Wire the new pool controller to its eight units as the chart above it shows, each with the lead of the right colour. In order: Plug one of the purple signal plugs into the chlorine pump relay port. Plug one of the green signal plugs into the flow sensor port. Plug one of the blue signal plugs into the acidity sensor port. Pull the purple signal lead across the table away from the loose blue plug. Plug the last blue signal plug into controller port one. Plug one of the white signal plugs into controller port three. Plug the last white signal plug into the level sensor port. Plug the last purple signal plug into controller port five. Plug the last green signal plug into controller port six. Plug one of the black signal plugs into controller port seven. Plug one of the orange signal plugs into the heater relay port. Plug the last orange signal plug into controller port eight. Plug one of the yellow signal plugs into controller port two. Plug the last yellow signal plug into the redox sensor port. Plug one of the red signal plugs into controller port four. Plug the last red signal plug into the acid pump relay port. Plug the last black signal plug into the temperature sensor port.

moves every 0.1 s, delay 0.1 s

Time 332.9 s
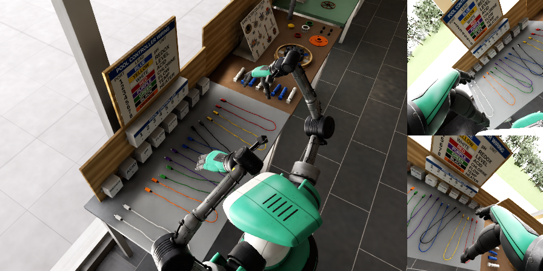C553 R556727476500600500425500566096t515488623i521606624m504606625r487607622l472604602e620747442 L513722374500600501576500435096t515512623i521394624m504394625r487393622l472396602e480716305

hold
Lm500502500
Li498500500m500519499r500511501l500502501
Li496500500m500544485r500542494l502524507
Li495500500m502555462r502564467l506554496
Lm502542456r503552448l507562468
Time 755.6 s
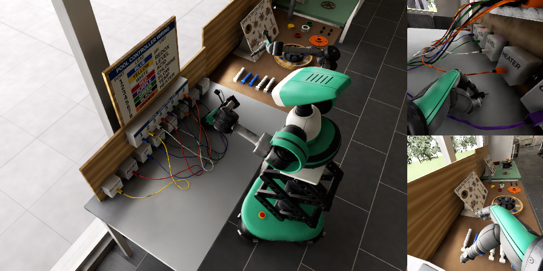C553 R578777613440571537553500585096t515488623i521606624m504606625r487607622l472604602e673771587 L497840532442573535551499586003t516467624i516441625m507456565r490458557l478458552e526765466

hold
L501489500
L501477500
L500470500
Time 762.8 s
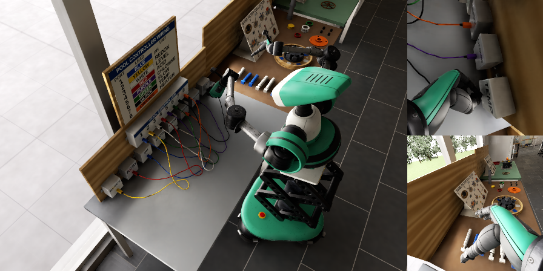C553 R579778614440571537553500585096t515488623i521606624m504606625r487607622l472604602e673771587 L508826581465561571540441570000t514463622i516441625m507455563r490457556l478458551e538779482

Lt503483494i504519493
Lt500499500i500500501
Lt500501500i499499500
Lt500501499i499498499
Lt501501499i499498499
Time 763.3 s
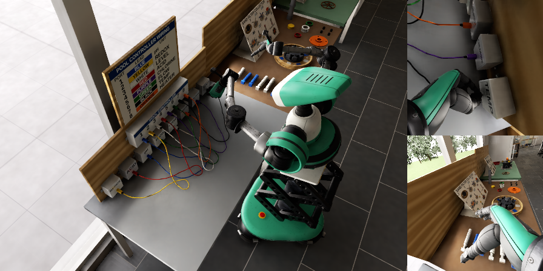C553 R579777613440571537553500585096t515488623i521606624m504606625r487607622l472604602e673771587 L508826581465561571540441571003t513465623i516439626m507455563r490457556l478458551e538779482

Lt501501500i499497500
Lt502505501i499496501m500502503r500502503l501502502
L501500499t502506501m500501503r500501503l501502503
Lt502505501i500498500m500501507r500502507l501502506
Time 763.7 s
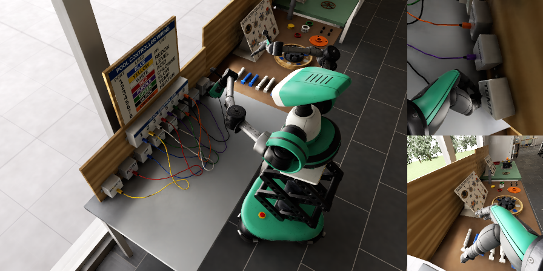C553 R578778613440571537553500585096t515488623i521606624m504606625r487607622l472604602e673771587 L507827581465561571540441571007t513468623i515437625m507455563r490457556l478458551e538779482

Ll500500504
Lt500501501r500500504l500500502
Lm500500502r500500502l500500502
Lm500500502r500500502l501501502
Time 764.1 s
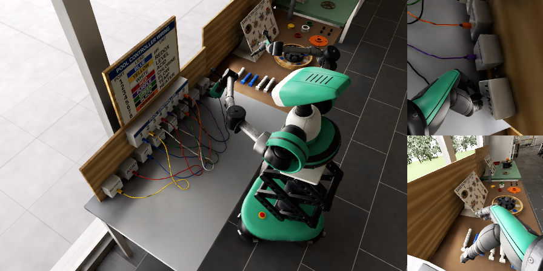C553 R578778613440571537553500585096t515488623i521606624m504606625r487607622l472604602e673771587 L507827581465561571540441571013t515473624i515434625m507456570r490459564l478460557e538779482

L502500500501500501500m500500502l501501502
L505500499502500503500m500500502l500500502
L506501498502500504500m500500502r500500501l500500501
L505500498502500504500
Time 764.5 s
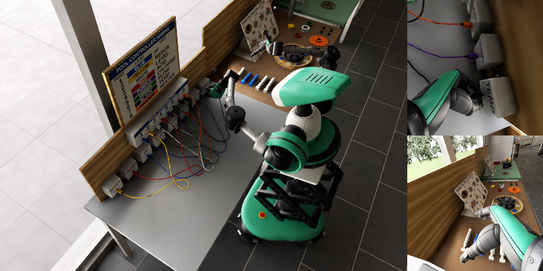C553 R578778613440571537553500585096t515488623i521606624m504606625r487607622l472604602e673771587 L509827581463559572541441569013t515473625i515434625m507457572r490459565l479461559e538779482

L504500499m499500502e499505498
hold
hold
L500500500500500501500
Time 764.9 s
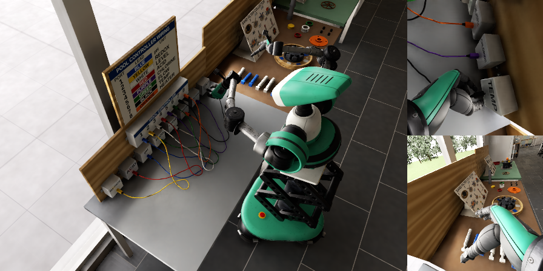C553 R578777613440571537553500585096t515488623i521606624m504606625r487607622l472604602e673770587 L510827580462557573543441569013t515473625i515434625m506457574r490459566l478461560e537780481

hold
L500500500500500500500
hold
Lt500494500i500505500
hold
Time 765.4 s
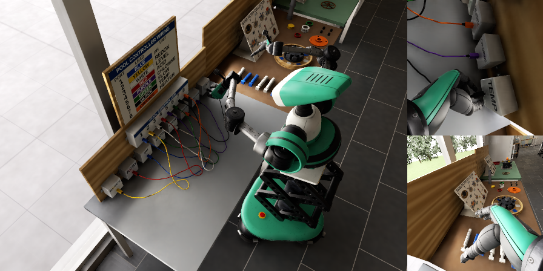C553 R578778613440571537553500585096t515488623i521606624m504606625r487607622l472604602e673770587 L510827581461557573543442569013t515473625i515434625m506457574r490459566l478461560e537780481

Li500505500
Lt500495500i501505500
Lt500495500i501505500
Li500500499
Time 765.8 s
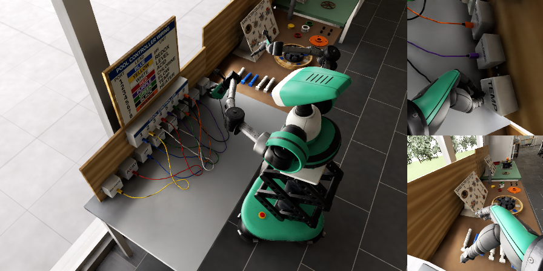C553 R578778613440571537553500585096t515488623i521606624m504606625r487607622l472604602e673770587 L510827581461557573543442569004t515466625i516439626m506457575r490459566l478461560e537780481

Lt500495499i500506499m500500499
L500499500t500489496i501512496m500500497r500500498l500499498
Lt501484494i503518494r500500497l501500497
Lt501483494i503519493m500500497l501499497
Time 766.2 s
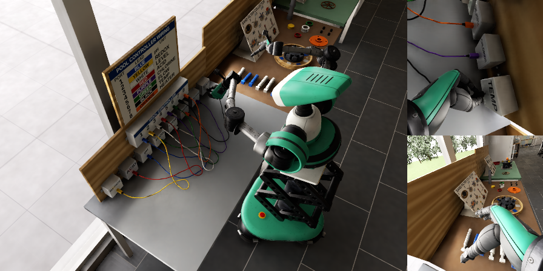C553 R578778613440571537553500585096t515488623i521606624m504606625r487607622l472604602e673770587 L510827581461557573543442569001t515465625i516440626m506457573r490459565l478461559e537780481

Lm500500497r500500497l501499497
Li503518494m500500497r500500497
Lm500500497l500500498
Lm500500497r500500497l500500498
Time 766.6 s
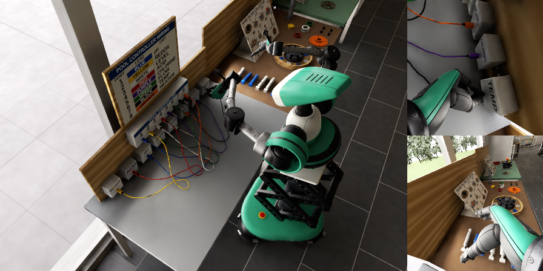C553 R578778613440571537553500585096t515488623i521606624m504606625r487607622l472604602e673770587 L510827580461557572543442569001t515464624i516441626m506456570r490459561l479460555e537780481

hold
Li503518493m500500497r500499497l500499498
L499499501t503474489i505527488m500500497
L498499503500498499500t505463481i508537479
L496498505499497499500t505462480i508538478m500499498r500499498l500499499
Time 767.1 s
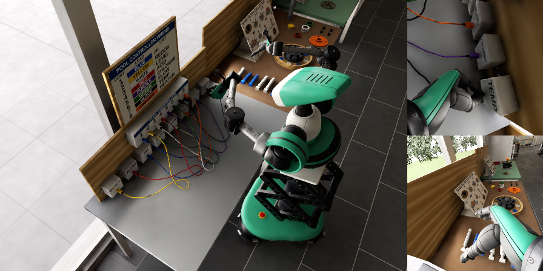C553 R578778613440571537553500585096t515488623i521606624m504606625r487607622l472604602e673770587 L510827581461557572543442569001t515464624i516441626m506456566r490459558l478459553e537780481

L495498506499497499500m500499498
L495498507500498499500l500499499
L494498507500499499500r500499499
L494499507500499500500t507466482i509540477
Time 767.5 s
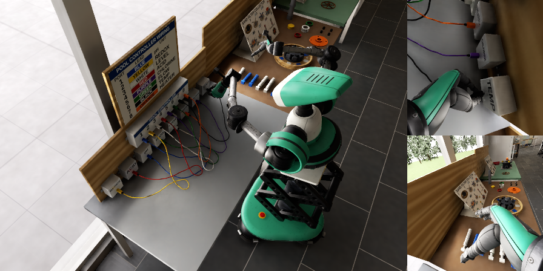C553 R579777613440571537553500585096t515488623i521606624m504606625r487607622l472604602e673770587 L510826581460559570539442572000t514461623i515439626m506455563r490458556l478458551e541780484

L494500506
L496501505t508469484
L497500502
hold
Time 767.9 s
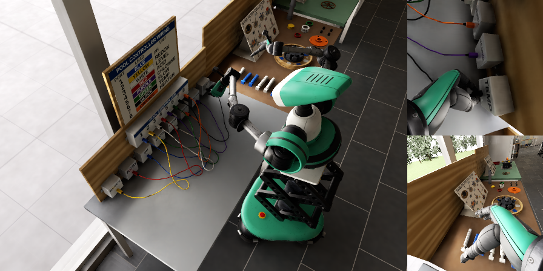C553 R579777613440571537553500585096t515488623i521606624m504606625r487607622l472604602e673770587 L509826582459560569537442573000t513460623i515438626m506455563r490457556l478458551e543780485

L496500503500500500500
hold
hold
L497500503
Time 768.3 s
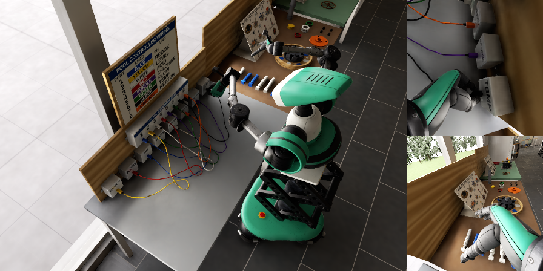C553 R579777613440571537553500585096t515488623i521606624m504606625r487607622l472604602e673770587 L508826582459560569537442573000t512460623i515438626m506455563r490457556l478458551e543780486

L497500502
L498500501501501501500
L498501500502503502500t509469484
L497501499502505503500
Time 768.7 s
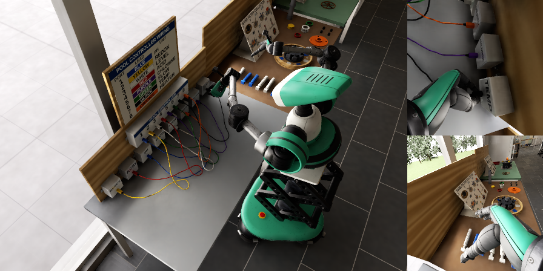C553 R579777613440571537553500585096t515488623i521606624m504606625r487607622l472604602e673770587 L508826582460560569538442572000t513460623i515438626m506455563r490457556l478458551e542780485

L497501497502505503500
L498500498i509542476
L499500499
hold
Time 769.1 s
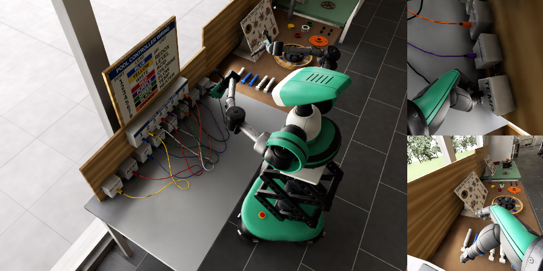C553 R579778613440571537553500585096t515488623i521606624m504606625r487607622l472604602e673770587 L508826582462557573543442569000t514461623i515439626m506455563r490457556l478458551e538780482

hold
Lt504483493i504523491
Lt500499500i499500500
Lt500501500i500499500
Lt500501500i499498500
L499500500t501501499i500498499
L499500500t501501499i500498499
